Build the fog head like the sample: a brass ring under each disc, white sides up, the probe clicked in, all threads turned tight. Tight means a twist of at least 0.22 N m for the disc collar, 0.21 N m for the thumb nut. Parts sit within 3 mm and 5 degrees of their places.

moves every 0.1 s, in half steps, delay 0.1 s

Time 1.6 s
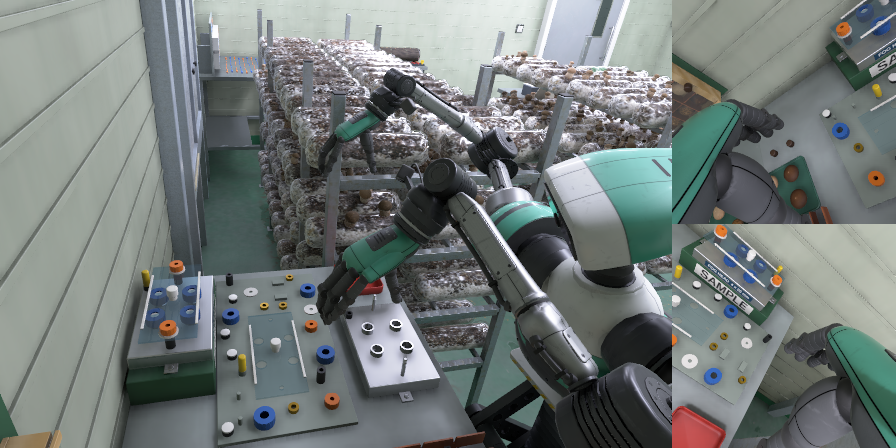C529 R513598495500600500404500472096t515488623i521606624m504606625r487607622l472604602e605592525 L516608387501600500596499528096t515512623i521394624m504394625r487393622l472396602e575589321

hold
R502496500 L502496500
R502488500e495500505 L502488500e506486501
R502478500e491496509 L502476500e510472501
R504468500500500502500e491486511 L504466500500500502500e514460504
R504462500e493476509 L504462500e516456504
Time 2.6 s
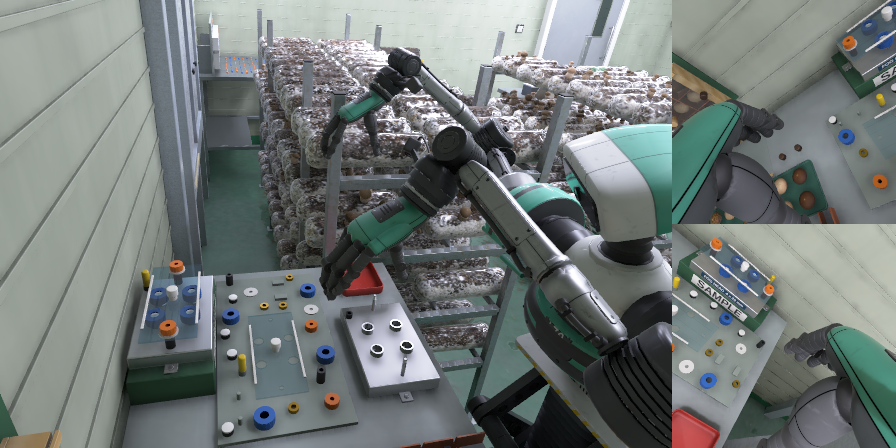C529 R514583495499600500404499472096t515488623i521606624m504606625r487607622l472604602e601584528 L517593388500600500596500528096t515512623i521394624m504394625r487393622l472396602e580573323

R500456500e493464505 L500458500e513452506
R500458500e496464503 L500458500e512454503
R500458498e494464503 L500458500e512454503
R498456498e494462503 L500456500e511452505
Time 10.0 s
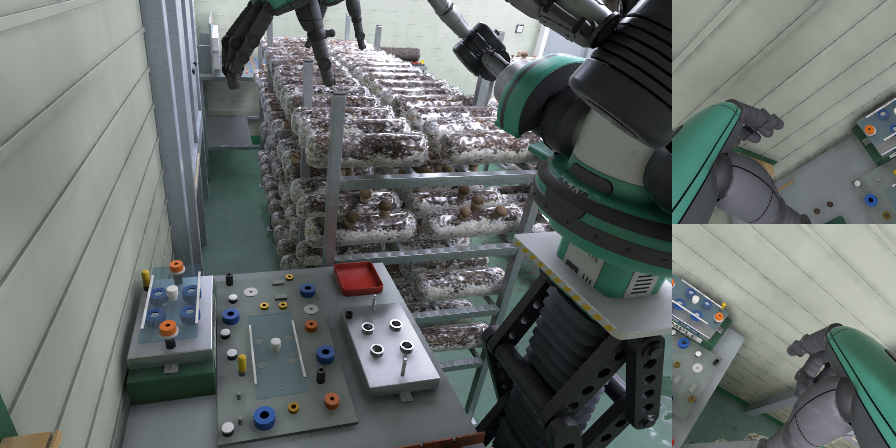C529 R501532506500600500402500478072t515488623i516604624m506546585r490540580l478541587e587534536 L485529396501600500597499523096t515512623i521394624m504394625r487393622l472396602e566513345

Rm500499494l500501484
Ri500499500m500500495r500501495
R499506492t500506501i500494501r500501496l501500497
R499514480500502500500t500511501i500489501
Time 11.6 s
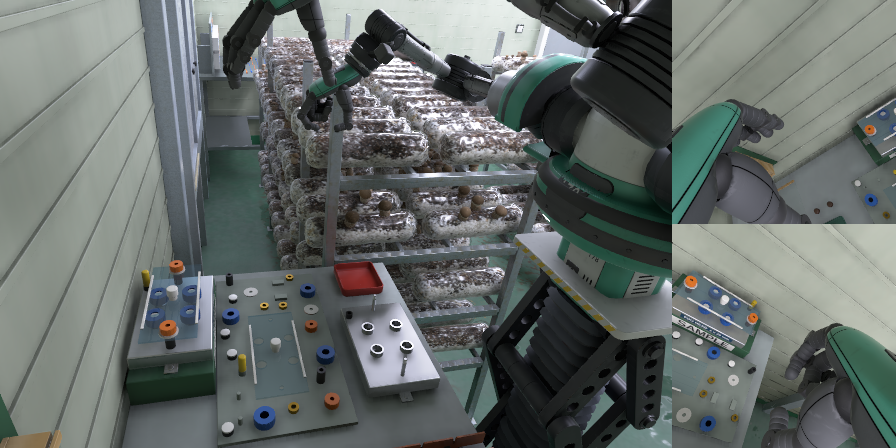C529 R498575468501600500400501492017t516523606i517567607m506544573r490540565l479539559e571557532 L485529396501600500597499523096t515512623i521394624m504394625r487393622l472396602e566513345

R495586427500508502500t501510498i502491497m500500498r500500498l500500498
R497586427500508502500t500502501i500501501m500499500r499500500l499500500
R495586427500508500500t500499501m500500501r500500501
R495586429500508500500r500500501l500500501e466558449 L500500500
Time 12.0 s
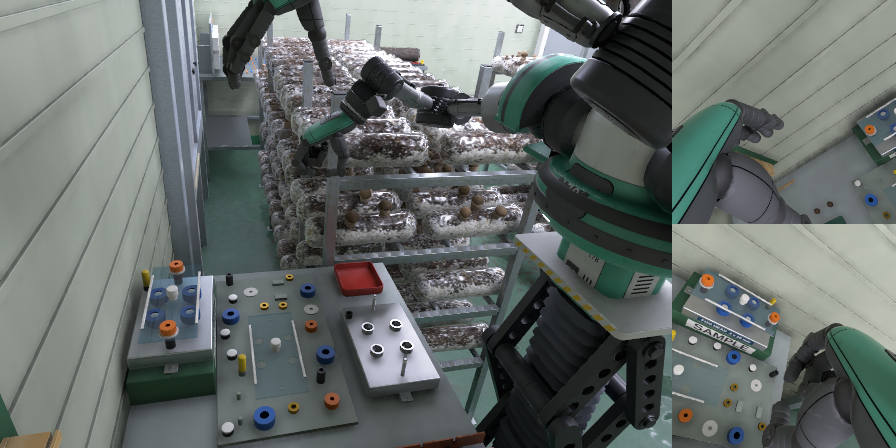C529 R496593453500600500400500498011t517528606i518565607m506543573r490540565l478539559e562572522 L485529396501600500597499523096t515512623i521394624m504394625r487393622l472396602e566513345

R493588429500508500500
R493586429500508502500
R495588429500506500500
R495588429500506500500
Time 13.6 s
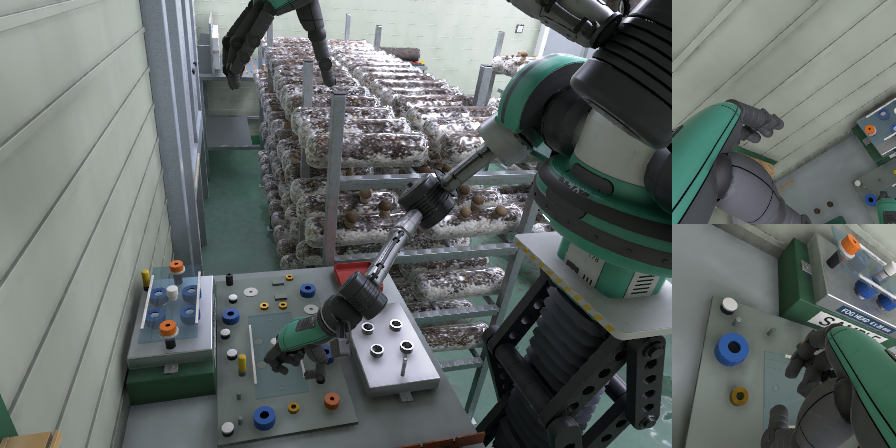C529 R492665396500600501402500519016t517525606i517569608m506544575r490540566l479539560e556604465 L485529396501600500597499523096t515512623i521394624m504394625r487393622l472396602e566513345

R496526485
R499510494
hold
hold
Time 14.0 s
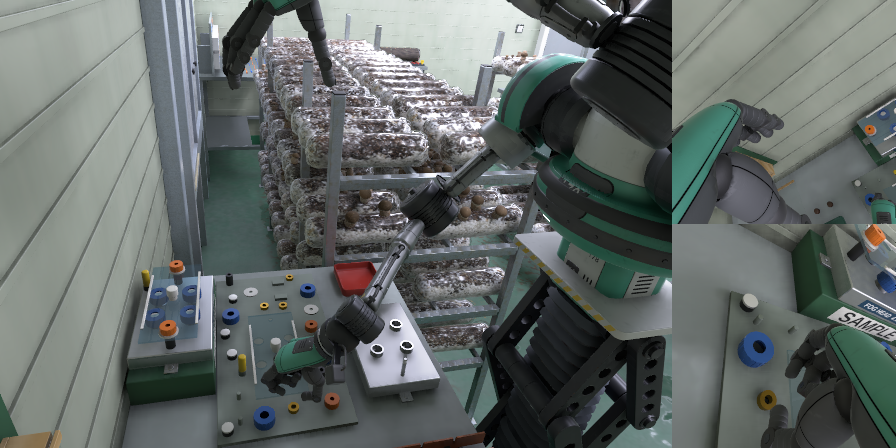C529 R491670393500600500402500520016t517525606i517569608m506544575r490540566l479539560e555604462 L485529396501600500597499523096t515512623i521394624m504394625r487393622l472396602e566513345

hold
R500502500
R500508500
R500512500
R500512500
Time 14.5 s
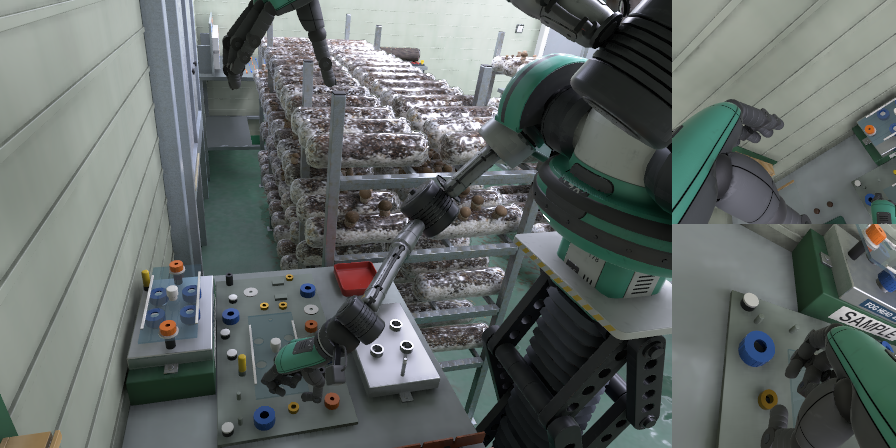C529 R491672393500600500402500520016t517525606i517569608m506544575r490540566l479539560e556604462 L485529396501600500597499523096t515512623i521394624m504394625r487393622l472396602e566513345

R500510500
R500510502
R500510502
R500512500502502502500
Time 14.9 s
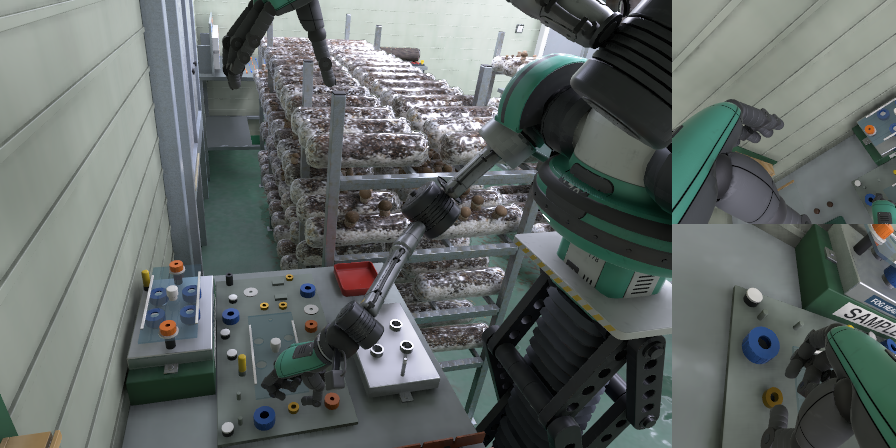C529 R491674393500600500402501520016t517525606i517569608m506544575r490540566l479539560e556605461 L485529396501600500597499523096t515512623i521394624m504394625r487393622l472396602e566513345

R500512500
R500512500
R500508500
R500506500
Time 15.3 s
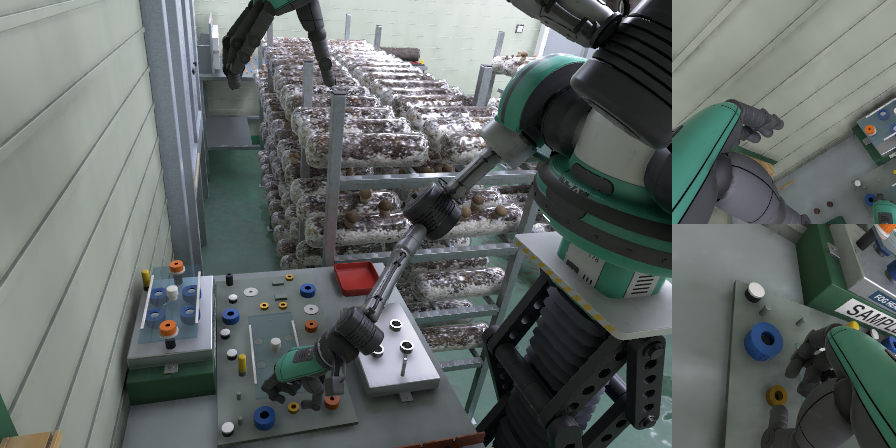C529 R491676393500600501402499521016t517525606i517569608m506544575r490540566l479539560e557605460 L485529396501600500597499523096t515512623i521394624m504394625r487393622l472396602e566513345

R500504500
R500504500
R500504500
R500504500
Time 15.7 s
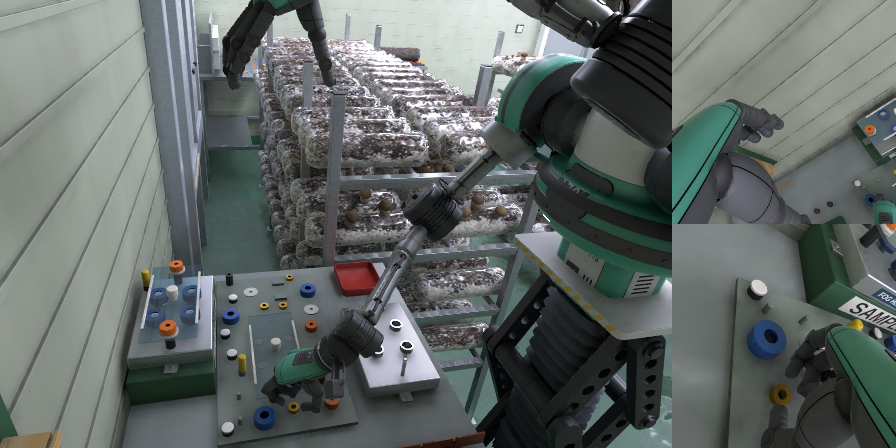C529 R491677393500600500402499521016t517525606i517569608m506544575r490540566l479539560e557605459 L485529396501600500597499523096t515512623i521394624m504394625r487393622l472396602e566513345

R500504500
R500504500
R502504500
R502504500
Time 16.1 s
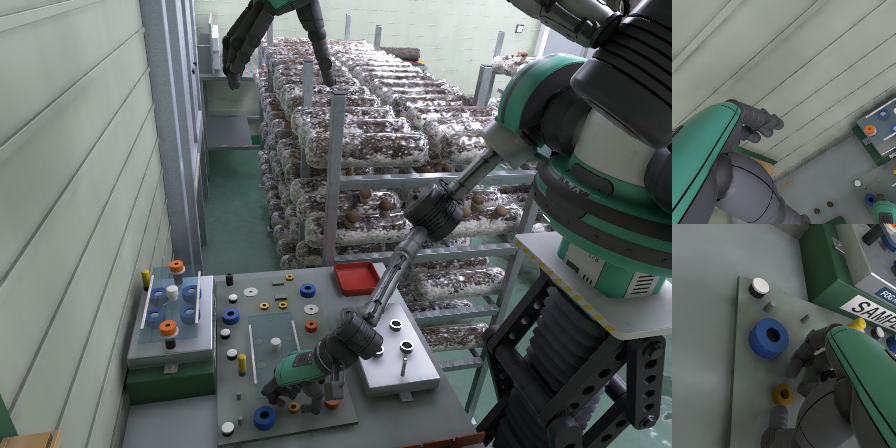C529 R491678393500600500402499521016t517525606i517569608m506544575r490540566l479539560e557605459 L485529396501600500597499523096t515512623i521394624m504394625r487393622l472396602e566513345

R500506500
R500506500
R500504500
R500506500
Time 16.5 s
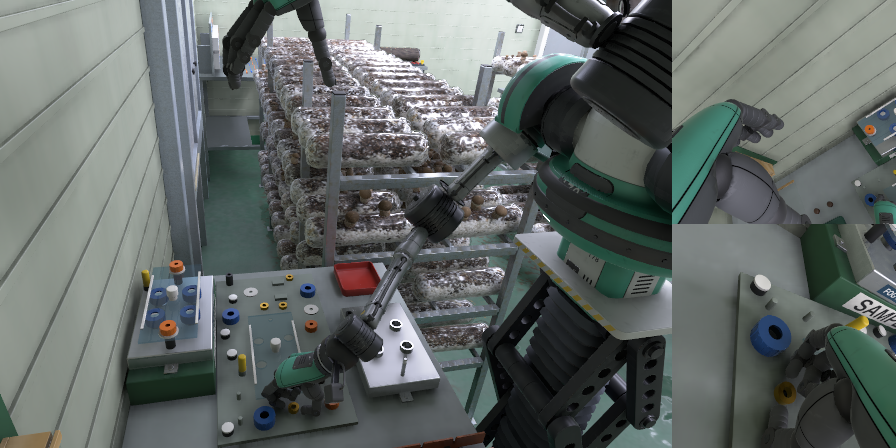C529 R491679393499600500402499521016t517525606i517569608m506544575r490540566l479539560e557605459 L485529396501600500597499523096t515512623i521394624m504394625r487393622l472396602e566513345

R500500500
hold
hold
hold
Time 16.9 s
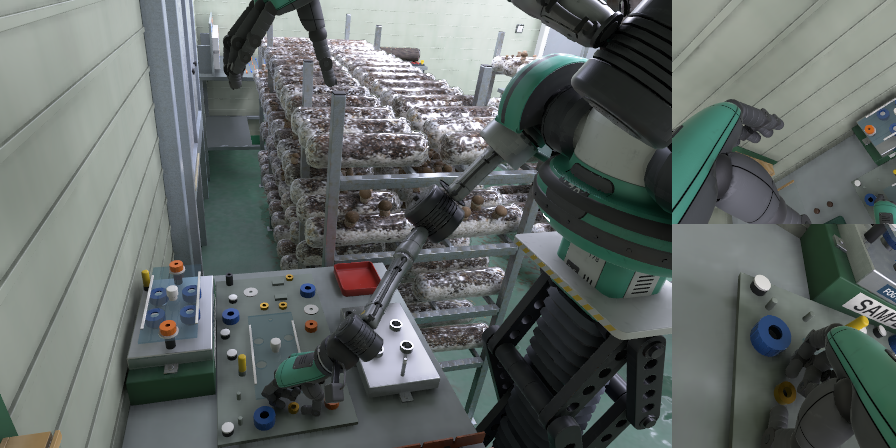C529 R491679393499600500402499521016t517525606i517568607m506544575r490540566l479539560e557605459 L485529396501600500597499523096t515512623i521394624m504394625r487393622l472396602e566513345

Ri499501500
hold
Rt500503500i500497500
Rt500505500i500496500
Ri500495500
Rt500503500i500495500
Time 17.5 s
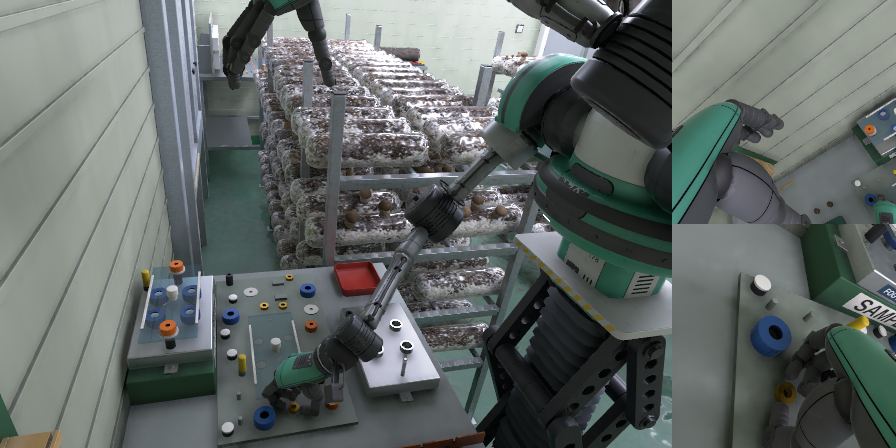C529 R491679393499600500402499521010t517529606i518565607m506544575r490540566l479539560e557605459 L485529396501600500597499523096t515512623i521394624m504394625r487393622l472396602e566513345

Ri500496500
Rt500502500i500495500
Rt500501500i500500501
R500500500t500500499i500498499m500500499
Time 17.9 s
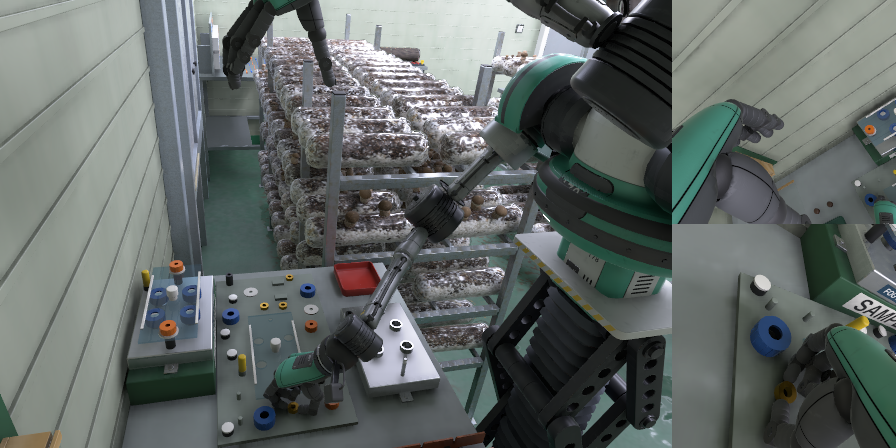C529 R491679393499600500402499521008t517530607i518563608m506544575r490540566l479539560e557605459 L485529396501600500597499523096t515512623i521394624m504394625r487393622l472396602e566513345

Rt501503498i501496498m500500497r500500497l500500498
Rt501505497i501494497l501500497
R500496500m500500497r500500497
R500490500500496500500t500506498i501493498m500500497r500500497l501501497
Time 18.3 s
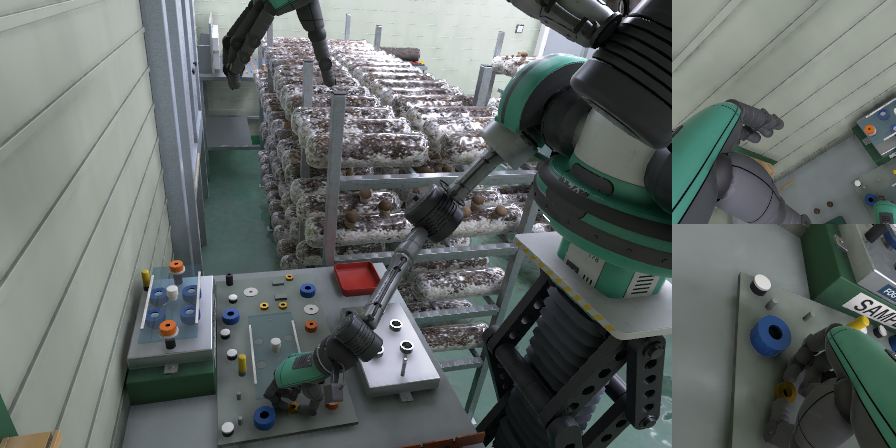C529 R491679393500600500402499521007t518531606i518562607m506544571r490540563l479539557e557605459 L485529396501600500597499523096t515512623i521394624m504394625r487393622l472396602e566513345

R502482502500492500500i501493497m500500497r500500497
R511470509500488500500t500505498i501493497m500500497r500500497l500500498
R524464519500484500500m500500497r500500497l500500498
R542464535500476500500t500503498i501496498m500500497l500500498
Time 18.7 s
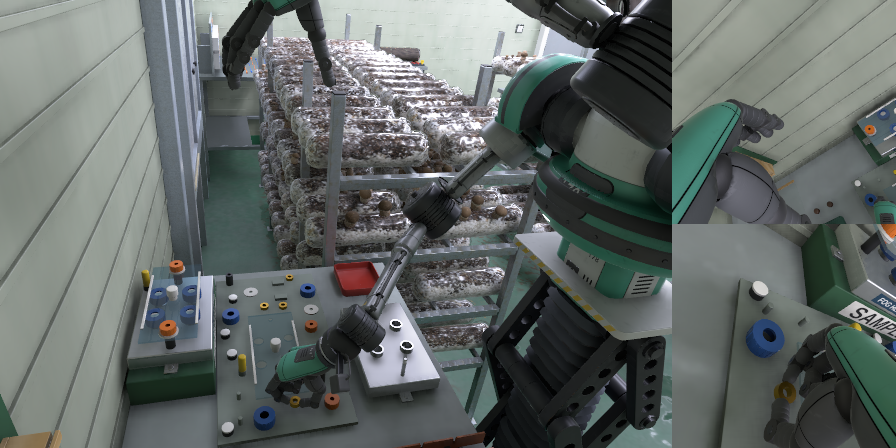C529 R494673396499600500401499511007t518531606i518562608m506544567r490540559l479540554e557606466 L485529396501600500597499523096t515512623i521394624m504394625r487393622l472396602e566513345

R559468548498472498500i501495498m500500497r500501498l500501498
R570472555498468498500t500504498i501494497m500500497r500501498l500501498
R575476560500466498500t500505498i501493497m500501498e519482609
R577480560500464500500m500501498r500501499l500501499e521472607
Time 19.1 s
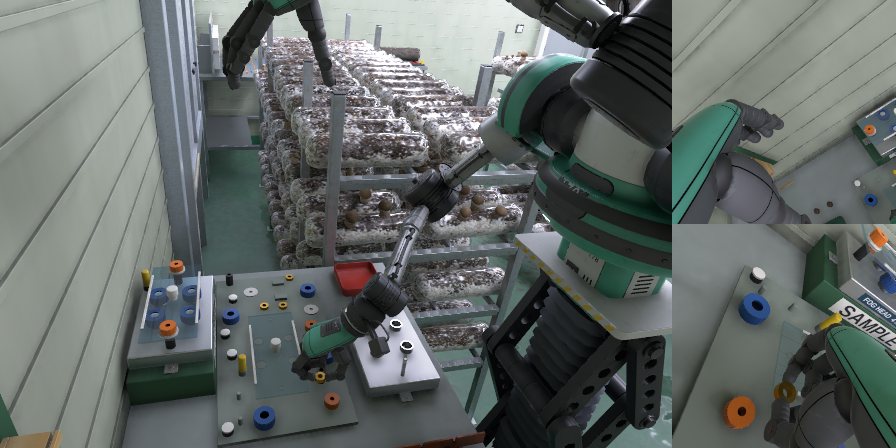C529 R509667407500600500401500488007t518531606i518562608m506544564r490541557l478541552e561605488 L485529396501600500597499523096t515512623i521394624m504394625r487393622l472396602e566513345

R577486560500466498500t500506497i501492496e526468602
R577490560500466498500r499501499e528462596
R575494560500466498500r499501499e529456588
R568496555500470498500e527456576
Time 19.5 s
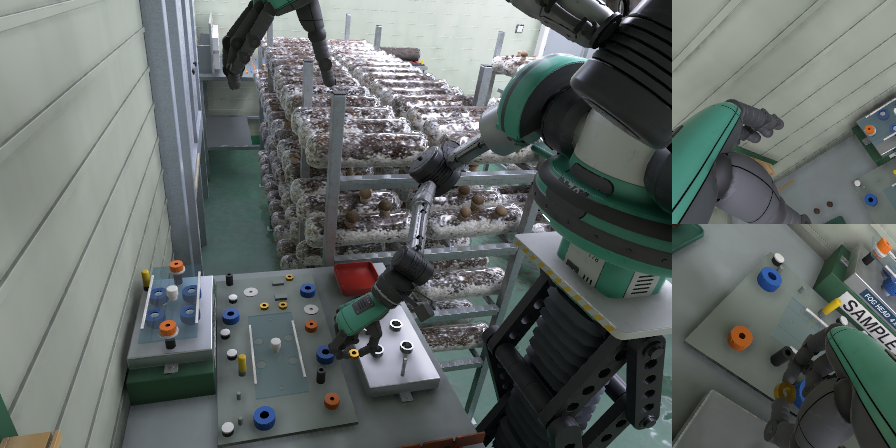C529 R524665419500600500407500464007t518531607i518562608m506545563r490542556l478542551e567597507 L485529396501600500597499523096t515512623i521394624m504394625r487393622l472396602e566513345

R557500545500476500500e523462559
R540506531500482500500
R526508519500486498500t500505498i501493497r500501499
R513506510t500502499i501495498r500501500
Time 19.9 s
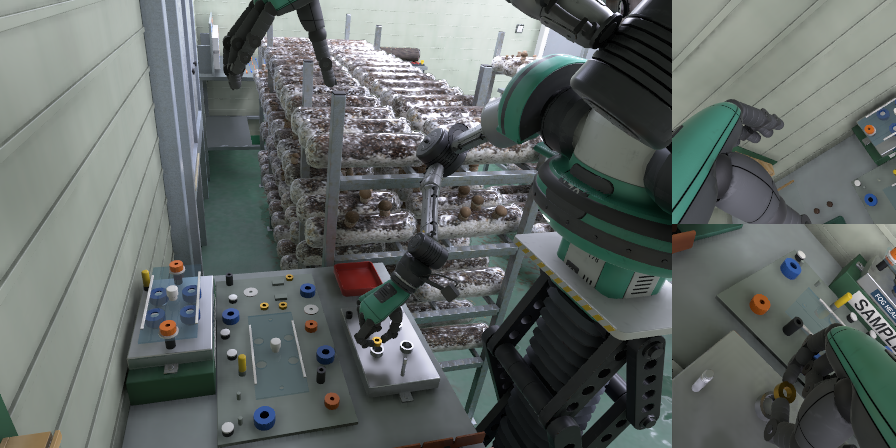C529 R532666425500600500411500453007t518531607i518562608m506545563r490542556l478542551e570591517 L486529396501600500597499523096t515512623i521394624m504394625r487393622l472396602e566513345

Ri501496498m500500501r500500501
Rm500500502r500500502l501500501
Rl501499502
R500500500m500500502r500500501
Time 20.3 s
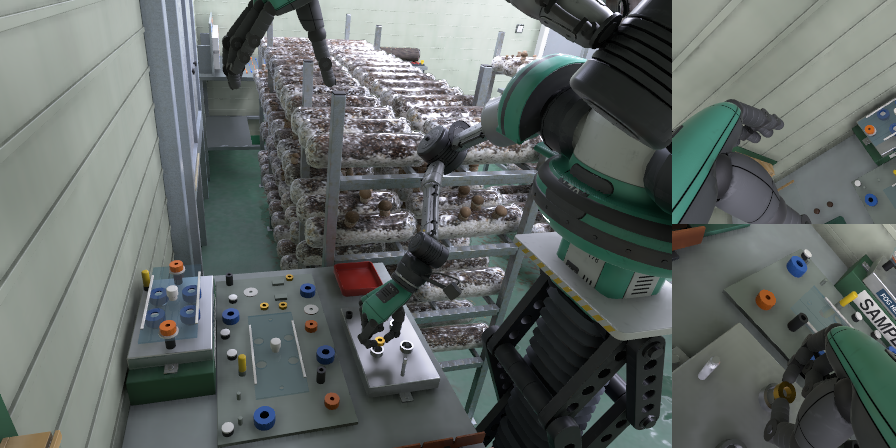C529 R532666426501600500412501453007t518531607i518562608m506545564r490542558l479541552e571591517 L485529396501600500597499523096t515512623i521394624m504394625r487393622l472396602e566513345

R500504500
R498508500
R498510500i501495498m500500499l500500499
R498510502r500500499
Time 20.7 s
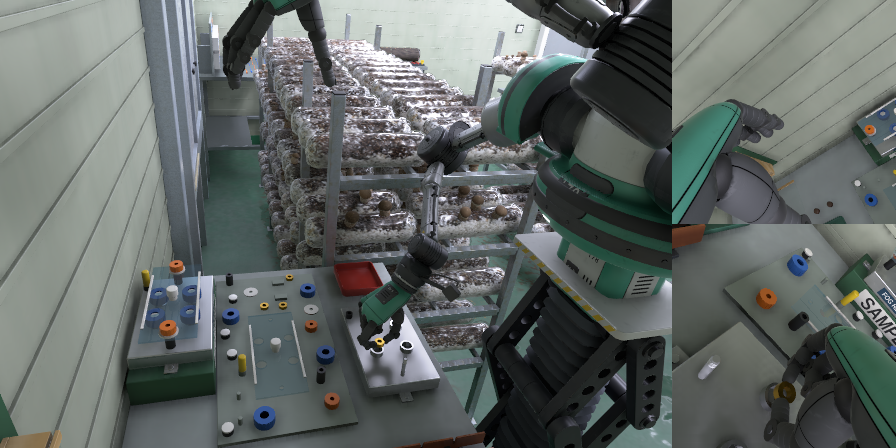C529 R532668426501600500412501453007t518531607i518562608m506545565r490542558l478541553e571591517 L485529396501600500597499523096t515512623i521394624m504394625r487393622l472396602e566513345

R498510502l500501499
R498508500t499503498
R500508500i500495497m500500499
R500508500r500501499
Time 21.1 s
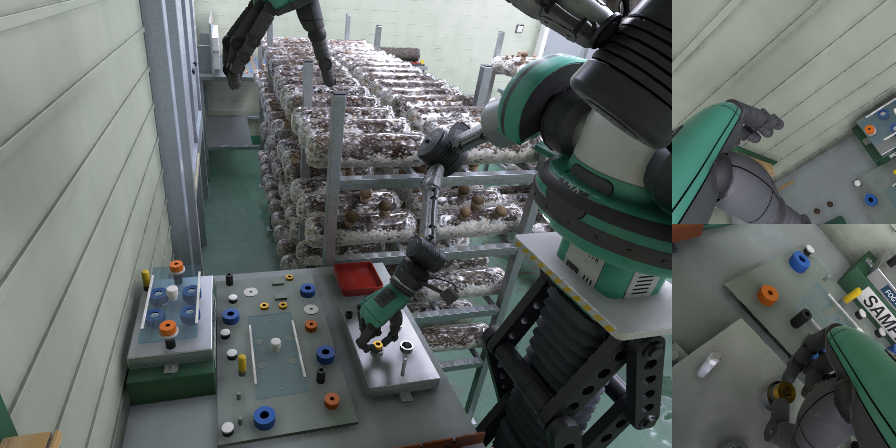C529 R532670426501600500412501453007t517531607i518562608m506545564r490542557l478542552e571592516 L485529396501600500597499523096t515512623i521394624m504394625r487393622l472396602e566513345

R500506500t500503498l500500499
R500504500i501494497m500500499
R500504500
R500504500
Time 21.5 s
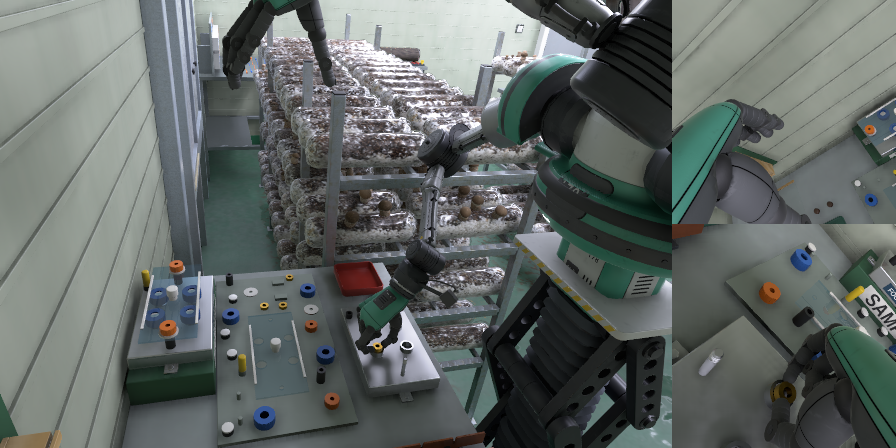C529 R531671426501600500412501453007t517531607i518562608m506545563r490543556l478542551e571592516 L485529396501600500597499523096t515512623i521394624m504394625r487393622l472396602e566513345

R500500500t500504498r500500499
hold
hold
hold
hold
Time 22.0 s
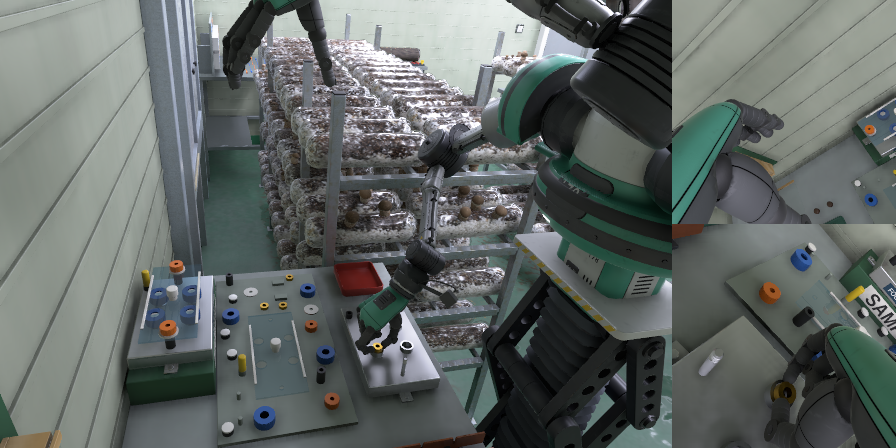C529 R531671426501600500412501453007t518531607i518562608m506545563r490543556l478542551e571592516 L485529396501600500597499523096t515512623i521394624m504394625r487393622l472396602e566513345

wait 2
Rt500502499i500498499
R502498500t500499500i500501500
hold
R500500500t500498500i500502500
Rt500497500i500502500
Rt499495500i499506500m500499505r500498504l501499504
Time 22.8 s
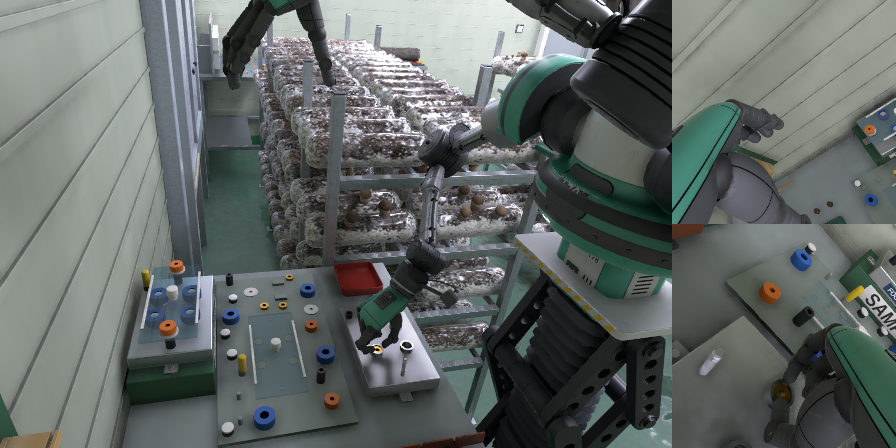C529 R532671426501600500412501453010t517529607i518563608m506545563r490543556l478542551e571592516 L485529396501600500597499523096t515512623i521394624m504394625r487393622l472396602e566513345

Ri499506500m500498507r500499504l500499503
Rm500499509r500498507l501498506
Rt500499500i500501500l500499503
R500498500m500501504r500500504l500500503
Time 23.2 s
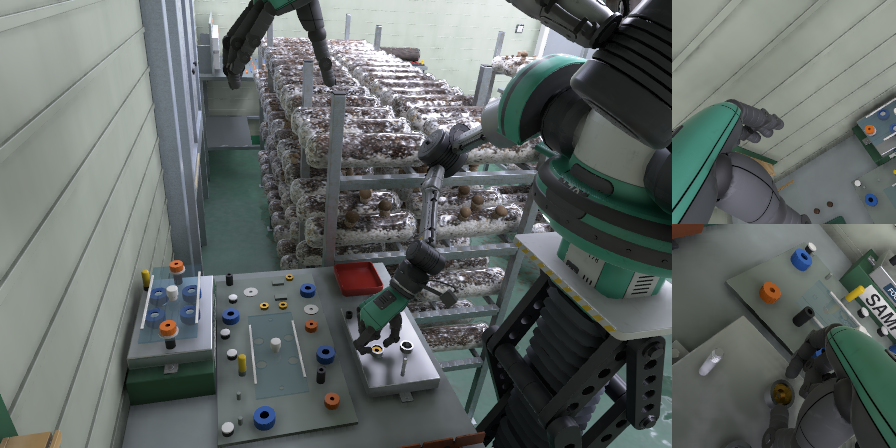C529 R531671426501600500412501453016t517525607i517569608m506543572r490540563l478539556e571592516 L485529396501600500597499523096t515512623i521394624m504394625r487393622l472396602e566513345

R497490506500514500500r500500502l500500502
R490480513500530500500r500500502
R478476528500538500500
R464480548500540500500r500500502l501500501
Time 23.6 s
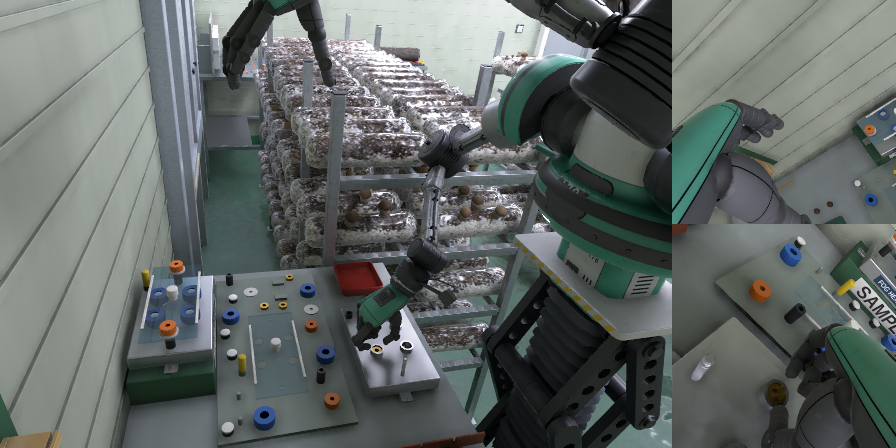C529 R530668428501600500406501465017t517525607i517569608m506544574r490541565l478539558e572593516 L485529396501600500597499523096t515512623i521394624m504394625r487393622l472396602e566513345

R449484568500542500500
R439486581500542500500
R432488588502540500500l500500501
R432490590502540500500e496468520
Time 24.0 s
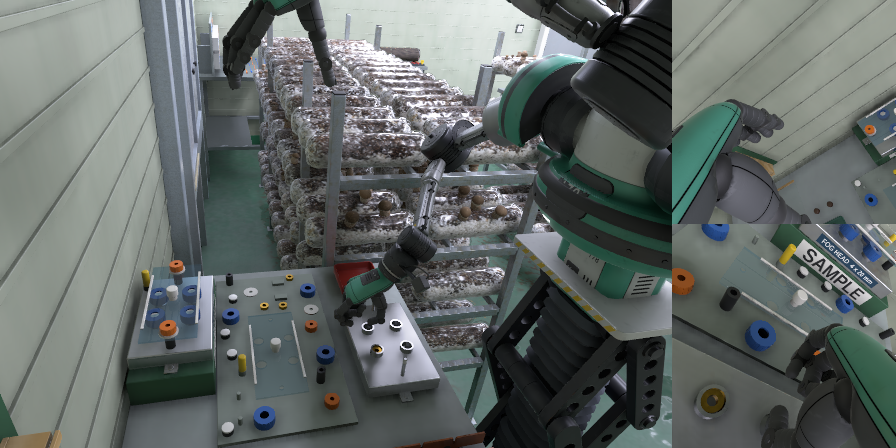C529 R519665442501600499400501494017t517525607i517569608m506544574r490541566l479539559e573588521 L485529396501600500597499523096t515512623i521394624m504394625r487393622l472396602e566513345

R432492590500540500500
R430492590500542500500
R431496588502542500500
R432498588502540500500
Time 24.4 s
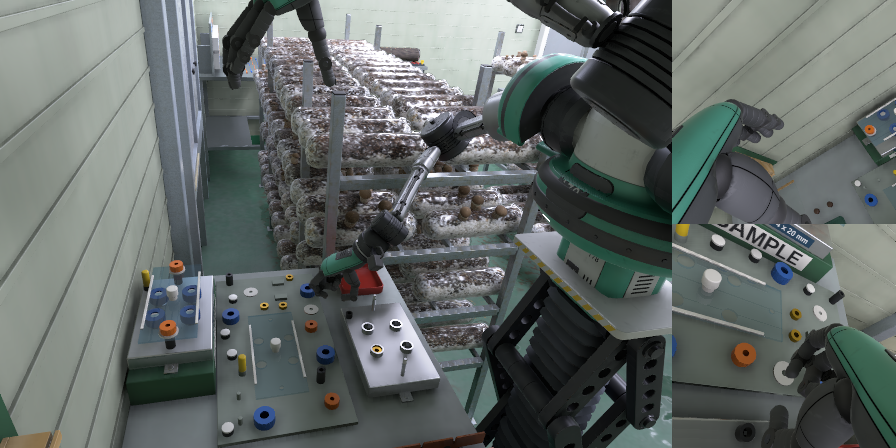C529 R503663464500600500404500527017t517525607i517569608m506544574r490541566l479539560e572583523 L485529396501600500597499523096t515512623i521394624m504394625r487393622l472396602e566513345

R432502588502538500500
R430504590500536502500
R431510588500532502500
R433516586500526500500e483502490
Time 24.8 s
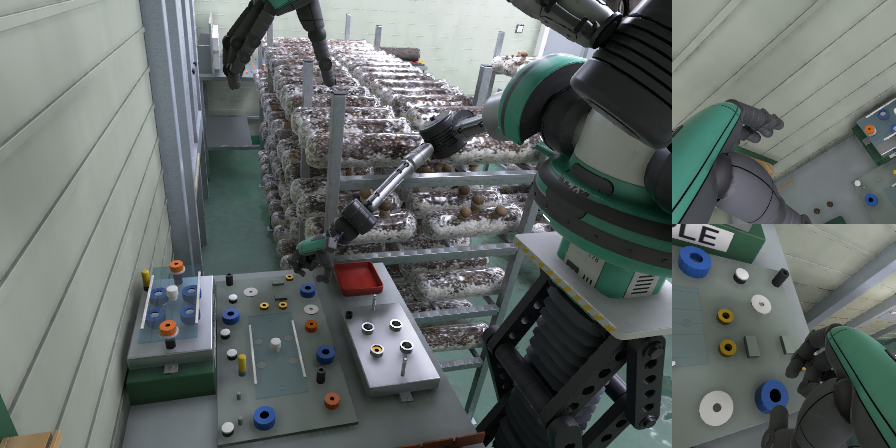C529 R491664480500600499413500549017t517525607i517569608m506544574r490541566l479539560e571583522 L485529396501600500597499523096t515512623i521394624m504394625r487393622l472396602e566513345

R447528572502518500500
R459540551502512502500
R479546526
R493540509500504500500
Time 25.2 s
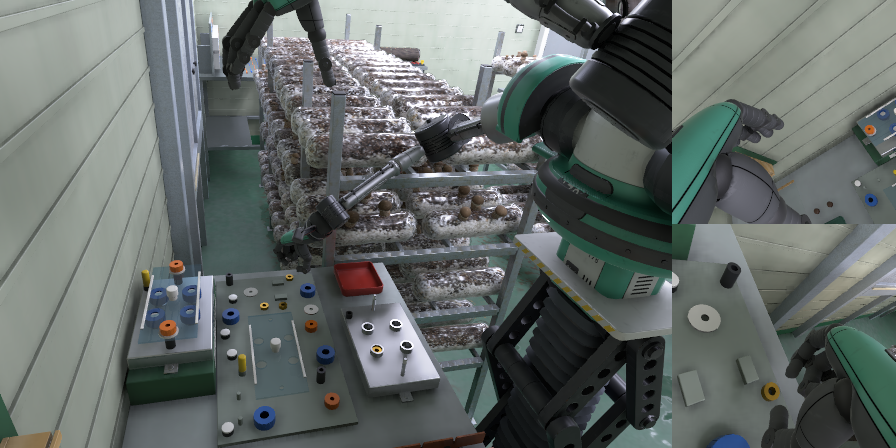C529 R480671494500600500420500559017t517525607i517569608m506544574r490541566l479539560e567586518 L485529396501600500597499523096t515512623i521394624m504394625r487393622l472396602e566513345

R502526500
hold
hold
hold
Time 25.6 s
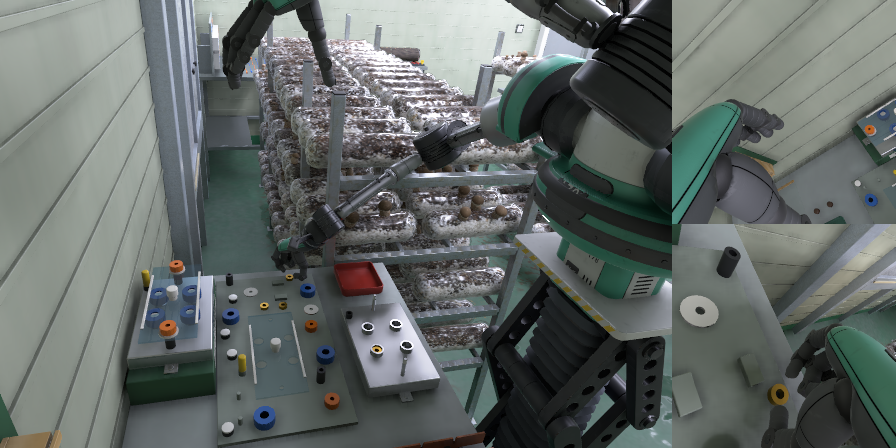C529 R480675494500600500420500560017t517525607i517569608m506544574r490541566l479539560e567588517 L485529396501600500597499523096t515512623i521394624m504394625r487393622l472396602e566513345

R500500500
R500502502502498500500
R500504502502496502500
R500504502500494502500
R500504502500494500500
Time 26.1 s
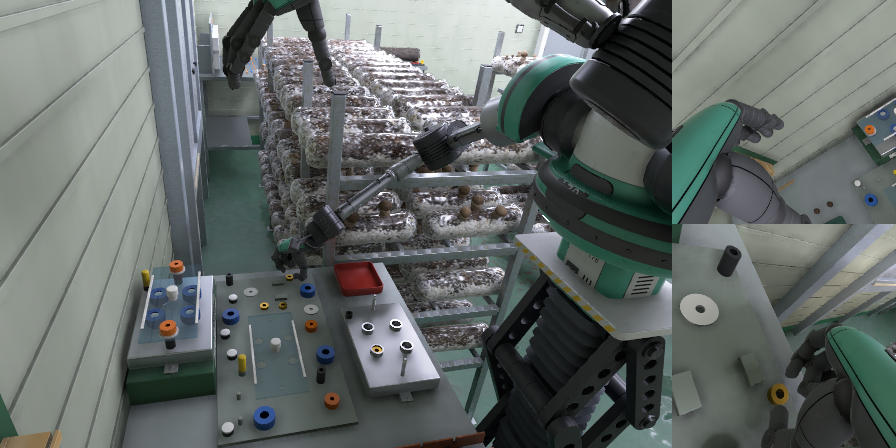C529 R480676495499600500419499558017t517525607i517569608m506544574r490541566l479539560e567588517 L485529396501600500597499523096t515512623i521394624m504394625r487393622l472396602e566513345

R500506502
R498508500500498500500
R500508500
R500506500
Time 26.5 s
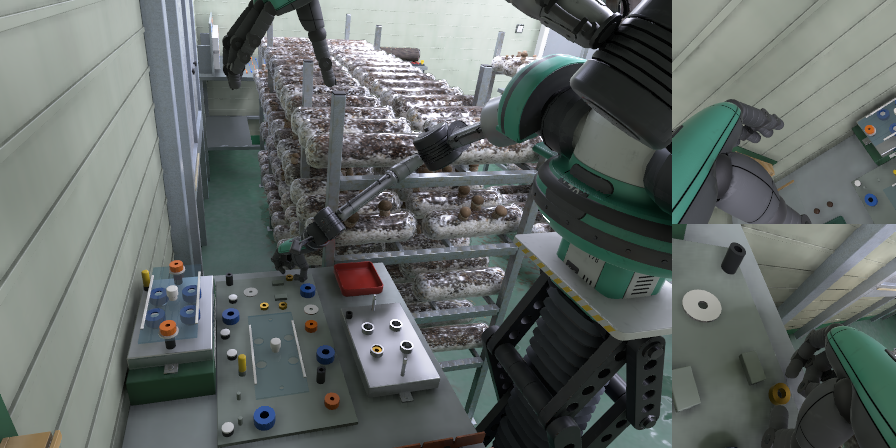C529 R480678495500600500418500557017t517525607i517569608m506544574r490541566l479539560e567589516 L485529396501600500597499523096t515512623i521394624m504394625r487393622l472396602e566513345

R500504500
R500504500
R500504500
R500504500
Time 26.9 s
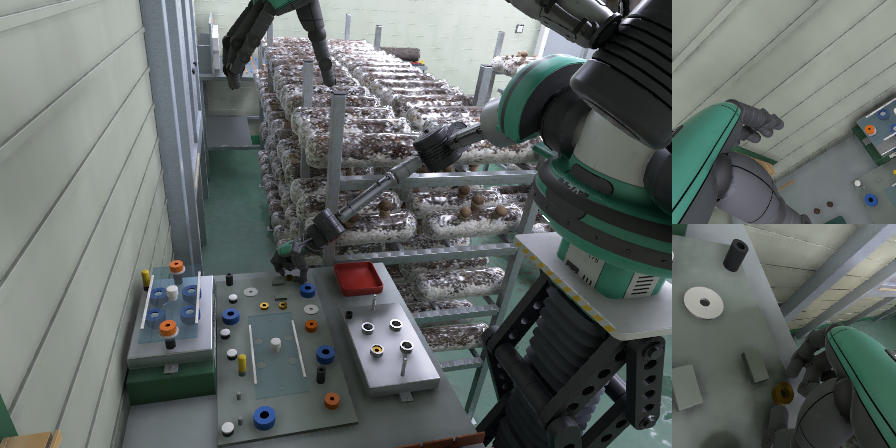C529 R480678495500600500418500557017t517525607i517569608m506544574r490541566l479539560e567589516 L485529396501600500597499523096t515512623i521394624m504394625r487393622l472396602e566513345

R500504500
R500506500
R502508500
R500500500
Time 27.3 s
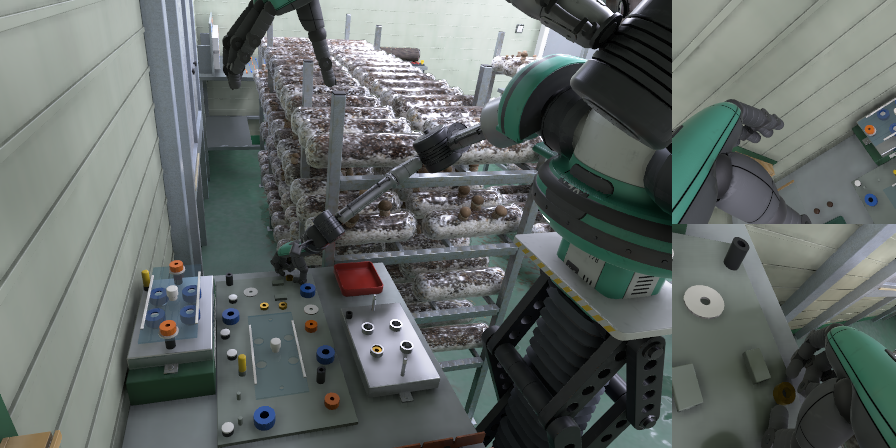C529 R480679495499600500418499557017t517525606i517569607m506544574r490541566l479539560e567590516 L486529396501600500597499523096t515512623i521394624m504394625r487393622l472396602e566513345

hold
R500500500
hold
hold
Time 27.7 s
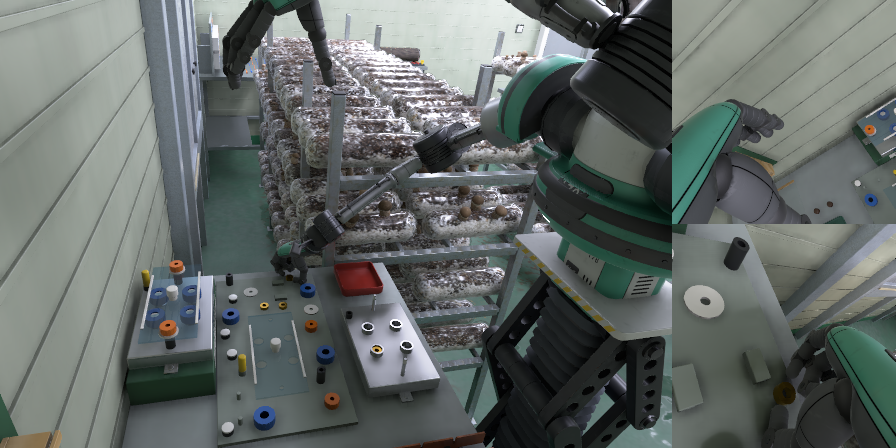C529 R480679495500600500418499557017t517525606i517569607m506544574r490541566l479539560e567590516 L485529396501600500597499523096t515512623i521394624m504394625r487393622l472396602e566513345

hold
Rt501504500i500497501
Rt501505500i501495500
hold
Rt500503500i500495500
Ri500495500
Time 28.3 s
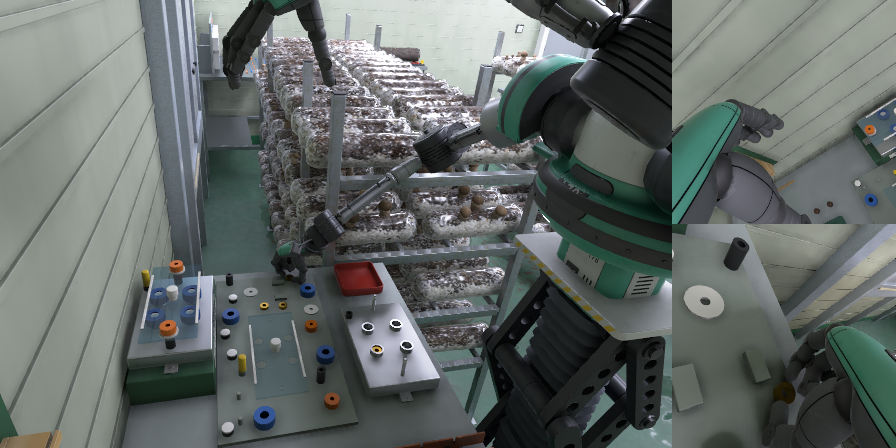C529 R480679495500600500418499557010t518529607i518565607m506544574r490541566l479539560e567590516 L485529396501600500597499523096t515512623i521394624m504394625r487393622l472396602e566513345

hold
Rt500498500i500499500
Rt500501498i500498498m500500499r500500498l500500499
Rt501505497i501495497m500500497r500500497l500500497
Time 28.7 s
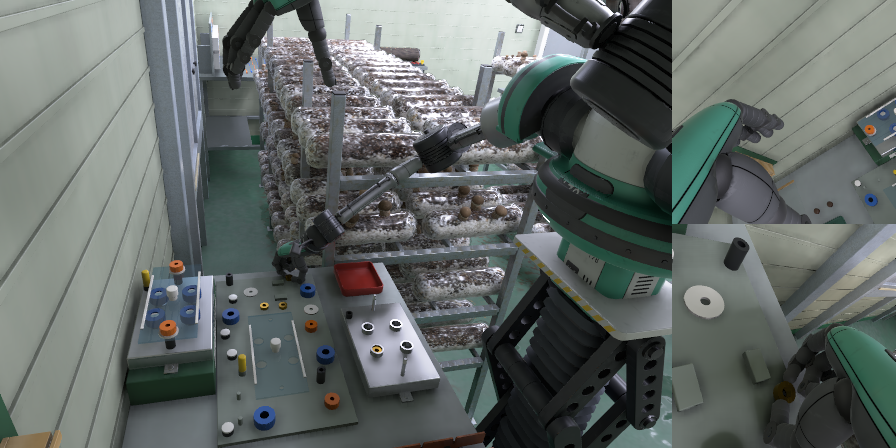C529 R480679495500600500418499557009t517529607i518562608m506544574r490541566l479539560e567590516 L485529396501600500597499523096t515512623i521394624m504394625r487393622l472396602e566513345

Rt501506497l501500497
R500496500t501506498i501494498m500500497r500500497
R500488500t500506498i501493498m500500497r500500497l501501498
R502476498m500500497l501500498
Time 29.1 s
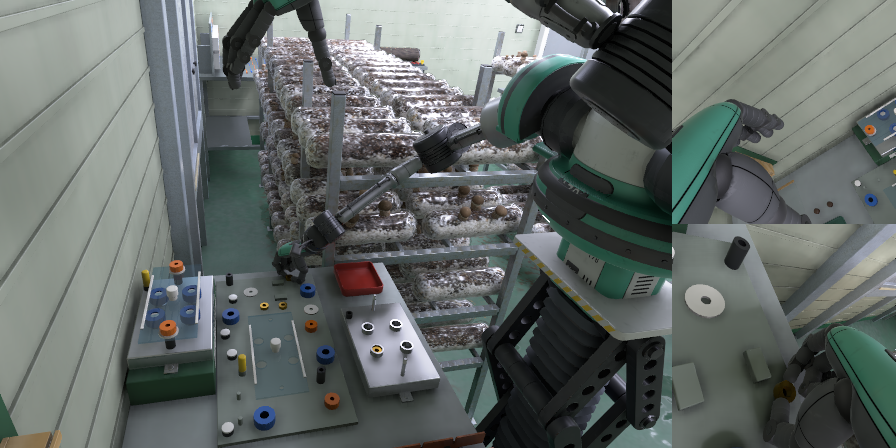C529 R480678495500600500418500557007t518531606i518562607m507544570r490541562l479540556e567589516 L485529396501600500597499523096t515512623i521394624m504394625r487393622l472396602e566513345

R509462493500502500500m500500497r500500497l500500498
R519454480m500500497l500500498
R539458459500502500500m500500497r500500497l500500498
R558468437500504498500
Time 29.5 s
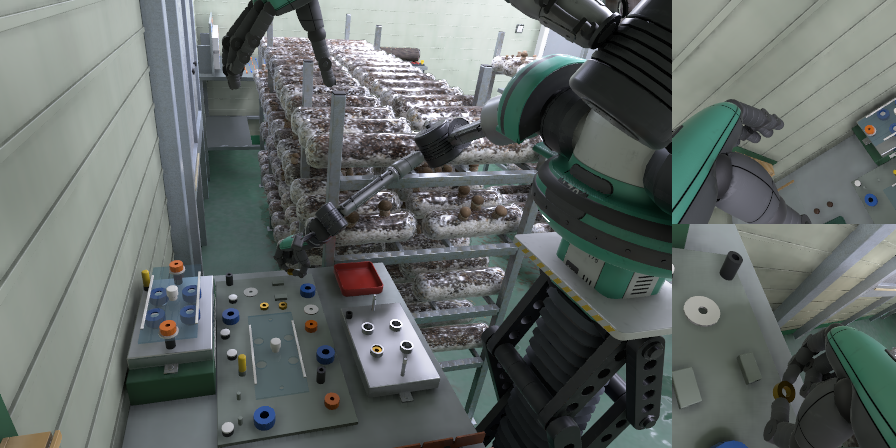C529 R484670491499600500418499558007t518531606i518562608m507544566r491540559l479540554e569586520 L485529396501600500597499523096t515512623i521394624m504394625r487393622l472396602e566513345

R572478424m500500497r499501497l500501498
R577484419500504500500
R577490417e505514493
R577494417498504498500
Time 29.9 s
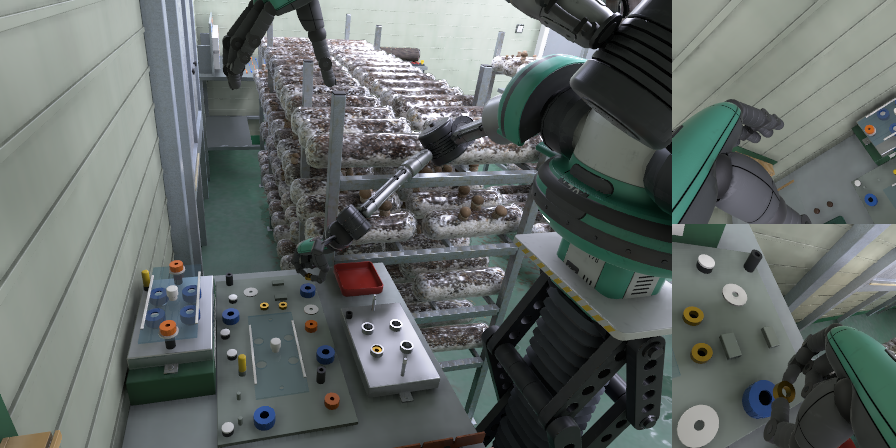C529 R497666477499600501420499560007t518531606i518562608m507544563r490541557l479541552e572588520 L485529396501600500597499523096t515512623i521394624m504394625r487393622l472396602e566513345

R577494417m500501500r500502499l500501499
R577498417500504498500
R577500417
R575504419500504498500
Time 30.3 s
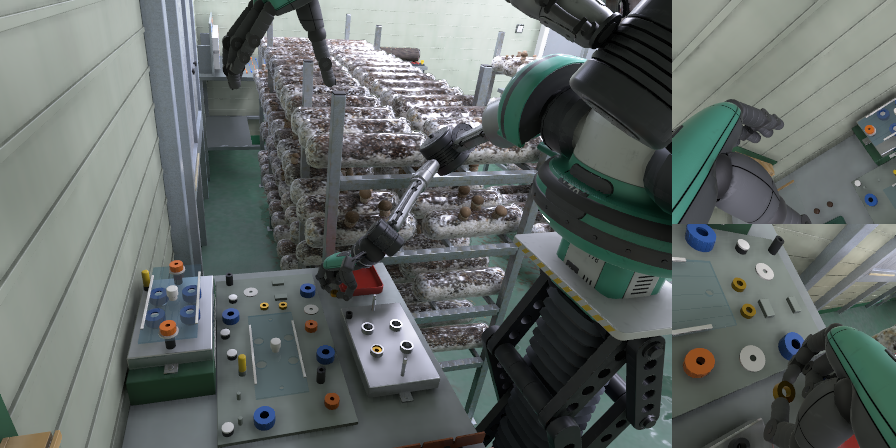C529 R513666459500600500422500562007t518531606i518562608m507545563r490543556l478542551e573595515 L485529396501600500597499523096t515512623i521394624m504394625r487393622l472396602e566513345

R565504430
R554508442e502532464
R537510458500502500500e500522472
R524510473
